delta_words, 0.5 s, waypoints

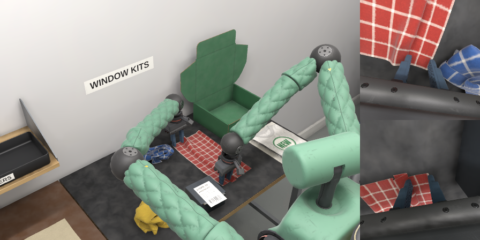R 171 1202 1209, -7 99 8, -77 0 -63, 33. L -28 1203 1460, 7 99 -9, -77 0 -64, 35. Base. Camera 1223, -1 59 81, 100 2 0

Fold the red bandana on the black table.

R down 2 near 1 close 1 L right 1 down 2 away 1 B500500500
